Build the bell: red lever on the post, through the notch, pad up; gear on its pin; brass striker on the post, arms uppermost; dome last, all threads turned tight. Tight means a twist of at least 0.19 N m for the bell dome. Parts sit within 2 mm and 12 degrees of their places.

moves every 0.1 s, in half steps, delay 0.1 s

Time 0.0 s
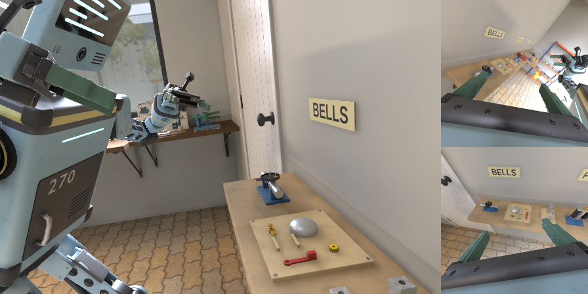C513 R464500343578557527541487410110e399523277 L477510470540518410417465456110e406542561

hold
B503503500
B512510500
B522518500
B528524499
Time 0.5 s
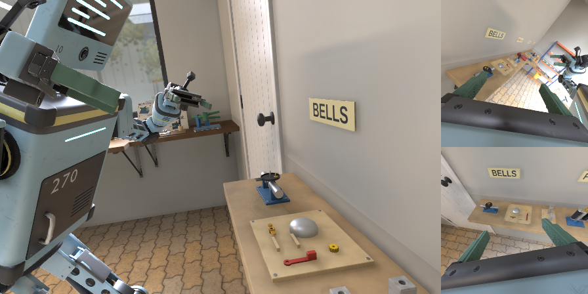C513 R468500346578556527541487410110e404523281 L482510473540518410417465456110e411542564

B530526499
B527523500
B520516500
B509507500
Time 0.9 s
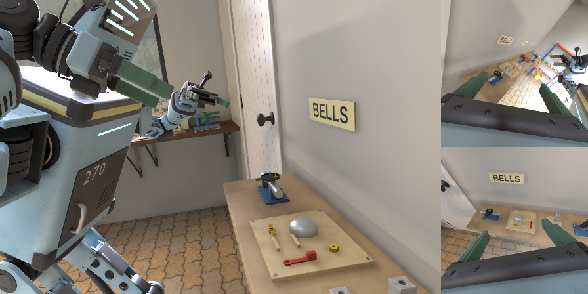C513 R483500356578557527541487410110e417523289 L497510482539518410417465457110e425542572

hold
hold
hold
hold
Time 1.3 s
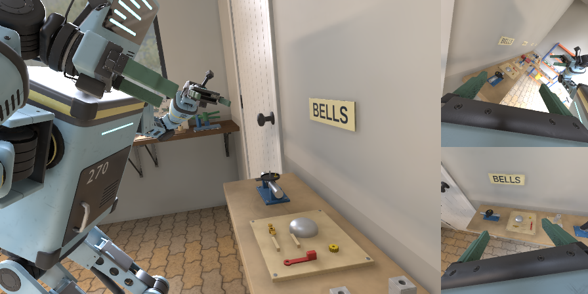C513 R481500355578557527541487409110e417523289 L495510481539518410417465457110e425542572

hold
hold
hold
R507510499490492501460
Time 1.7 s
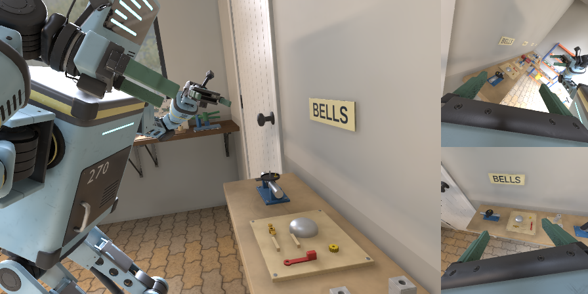C513 R482500355578557527541487410110e417523289 L496510482539518410417465457110e425542572

R519522497477484502460
R533536495462474502460
R540544494450464504460
R544550492446458506460
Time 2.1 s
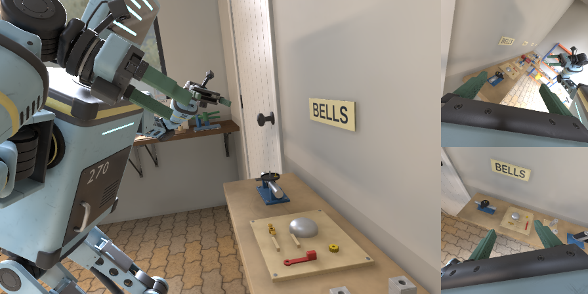C513 R488507354571566525558466426066e423525291 L496510482539518410417465457110e425542573

R544552492446454506464
R546552491447450504500
R544552490449448506500
R543554491451446509500
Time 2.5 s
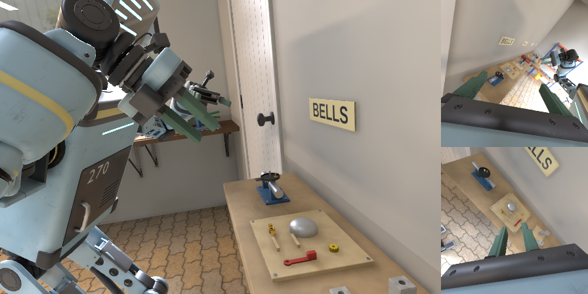C513 R498519352558579521580449470030e431527294 L496510482539518410417465457110e425542573

R544552492454444509500
R544550492457442509500
R546552491460440509500
R546552491461438511500e528490516
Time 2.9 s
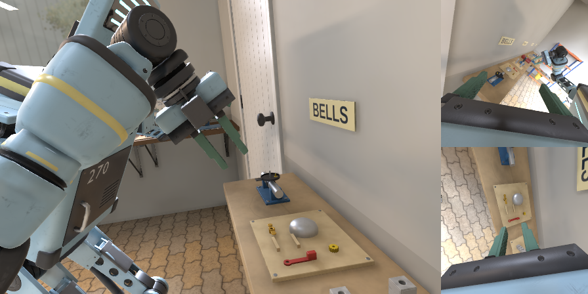C513 R509533349541590515585456531030e439529299 L496510482539518410417465456110e425542573

R544550492464438511500e528484516
R543550491467438514500
R544552492470436514500e537492526
R546552491474434516500e537482526
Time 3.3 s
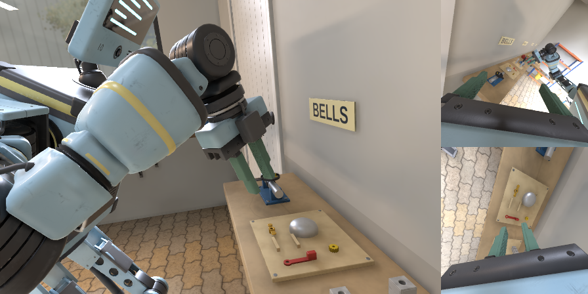C513 R518543348526596510566475571030e447526304 L496510482539518410417465456110e425542573

R544550490475432517500
R543548491478432517500
R543546494482434516500
R537544493488442516500e536484537
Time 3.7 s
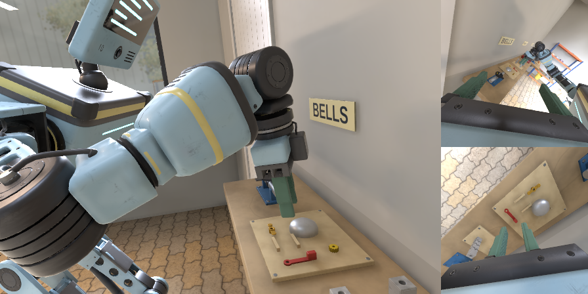C513 R528555345507600503518496598030e456524312 L496510482539518410417465456110e425542573

R532534493491452514500e528480531
R522522494492466510500
R511514498497480506500
R506506500499490501500
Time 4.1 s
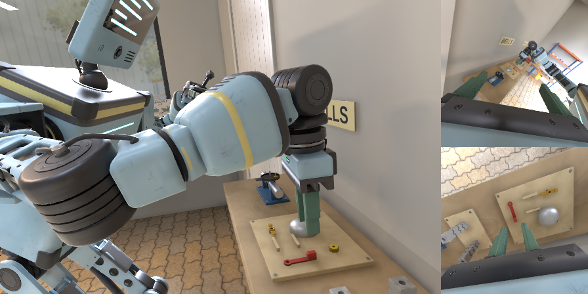C513 R532560344500600500497500600030e462521318 L496510482539518410417465457110e425542573

R503502500
hold
hold
R499510501500496500500
R499520501500492500500
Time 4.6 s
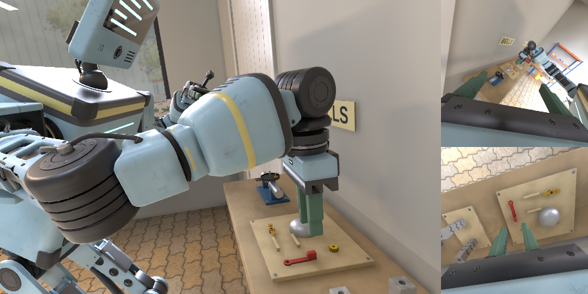C513 R532561344500600500494500600030e462522318 L496510482539518410417465457110e425542573

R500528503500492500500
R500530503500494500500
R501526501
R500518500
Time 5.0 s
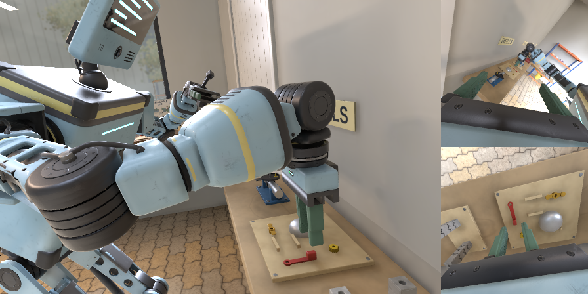C513 R532566345500600500490500599030e461524318 L496510482539518410417465457110e425542573

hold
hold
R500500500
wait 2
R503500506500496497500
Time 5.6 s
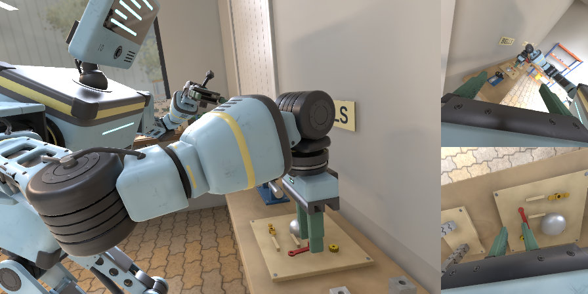C513 R532568345500600500489500599030e461525318 L496510482539518410417465457110e425542573

R505500512500492494500
R506500519502490490500
R509498525505486488500
R509498525503486489500
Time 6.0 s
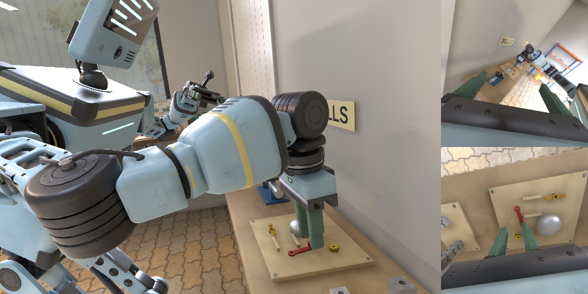C513 R534568349508600502480499598030e460526317 L496510482539518410417465457110e425542573

R506498522502488490500
R505500514500490492500
R504500507500494494500
R501500504
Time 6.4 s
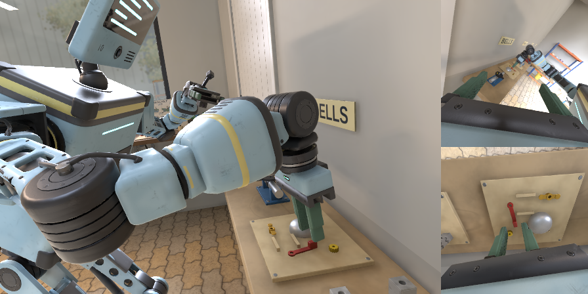C513 R535568352513599503475500597030e460526317 L496510482539518410417465457110e425542573

R500500503501500499500
R500500500
hold
hold
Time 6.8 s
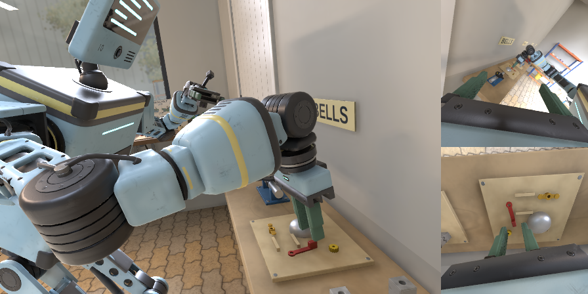C513 R535568352514599504475500597030e460527317 L496510482539518410417465457110e425542573

hold
R500512500500500500496
R501524499
R501524499
R500518500
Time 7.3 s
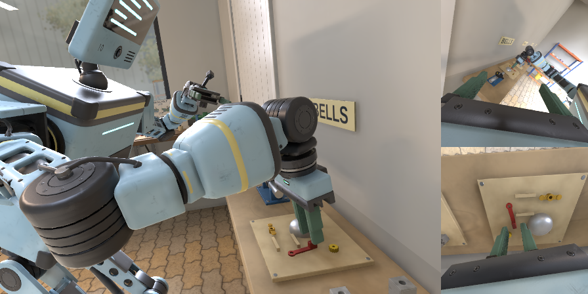C513 R535571352513599503475500597026e459528317 L496510482539518410417465457110e425542573

R500518500
R500516500
hold
R500502500
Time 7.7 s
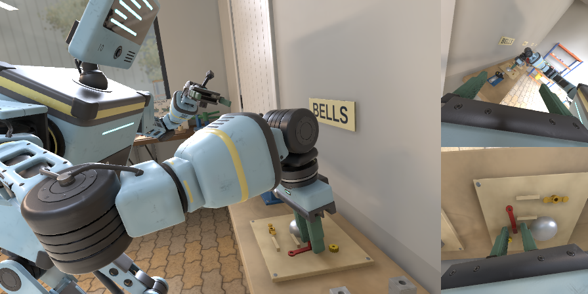C513 R535574352513599503475500597026e459530317 L496510482539518410417465457110e425542573

R500500500500500500481
hold
hold
hold
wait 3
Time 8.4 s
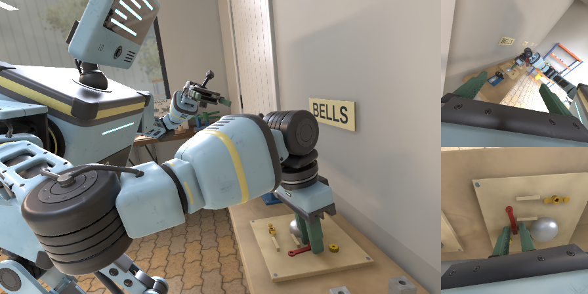C513 R535574352513599503475500597008e459530317 L496510482539518410417465457110e425542573

hold
hold
R500500500500500500497
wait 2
R500480500
R500456503
R496436517500504500500
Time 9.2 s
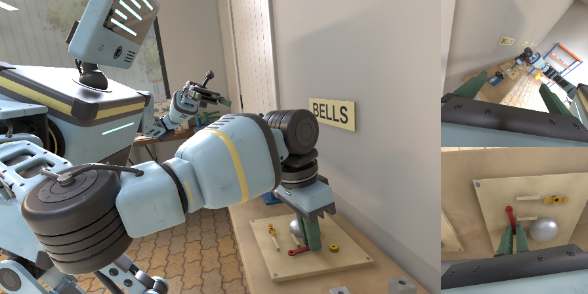C513 R535571352514599504475500597008e460527317 L496510482539518410417465457110e425542573

R491432529500512500500
R493452531500538500500
R494478527500564500500
R491492532501574501500
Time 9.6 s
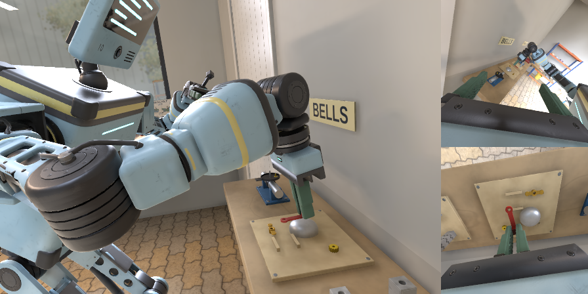C513 R534560358514599501495500600008e463523319 L496510482539518410417465457110e425542573

R489494542501578501500
R489494548500578500500e520494531
R486496550500576500500e521480529
R486496550501578499500e520468528
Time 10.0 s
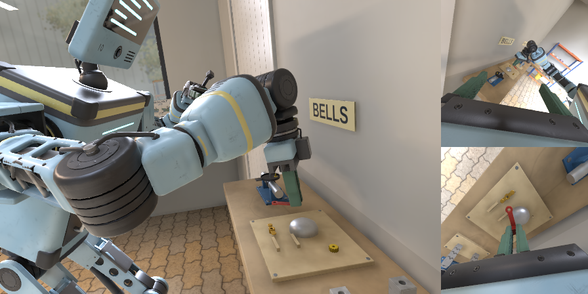C513 R532558369511599492557500582008e467521326 L496510482539518410417465457110e425542573

R485496549503578500500e520462531
R486494550501578501500e518464535
R485498552500578500500e518466538
R485496552500576500500e518474541
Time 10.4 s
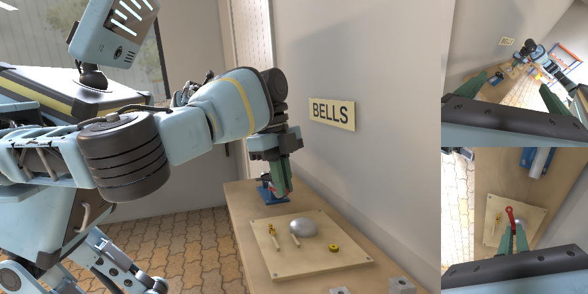C513 R529557380505599487593500536008e472513334 L496510482539518410417465457110e425542573

R485494552501578499500e516470542
R485496552500578500500e515478543
R485494552500578500500e512480540
R485496552503576500500e512476540
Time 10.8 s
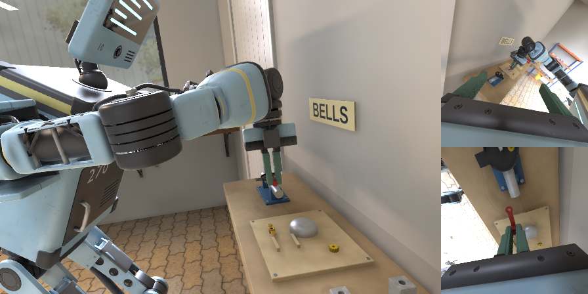C513 R525556392497599486597500477008e475508343 L496510482539518410417465457110e425542573

R487494552501576499500
R486494553501578499500
R484498554500578500500
R487494555500578500500
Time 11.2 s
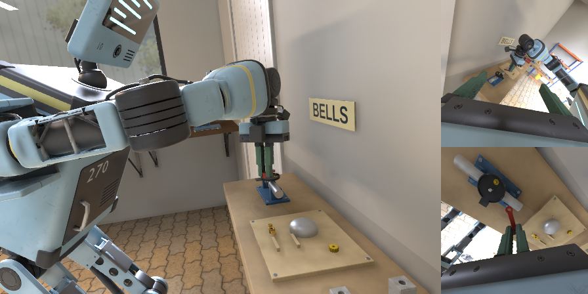C513 R523555403490599490569500427008e477506351 L496510482539518410417465457110e424542572

R487494552500576500500
R489496539501572499500
R493498528501566499500
R495502524501548501500
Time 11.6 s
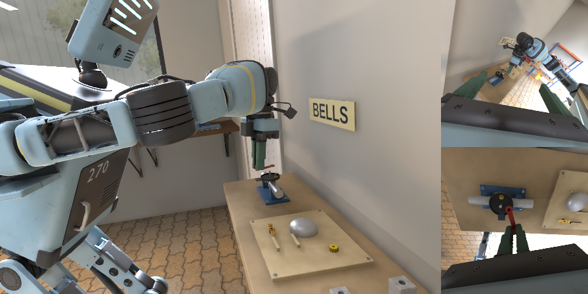C513 R521554412487599497520500402008e478506356 L496510482539518410417465457110e424542572

R495504524501528501500
R495510521500512500500
R496514517
R498510510
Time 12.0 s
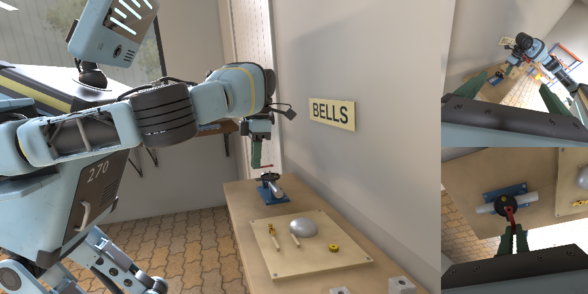C513 R520556417486599499507500400008e479508358 L496510482539518410417465457110e424542572

hold
hold
R497504500
R494508503
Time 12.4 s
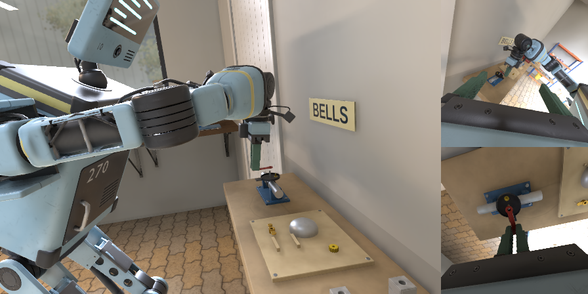C513 R519556418486599499508500400008e479508358 L496510482539518410417465457110e424542572

R497510503
R499508501
R500510500
R500510500
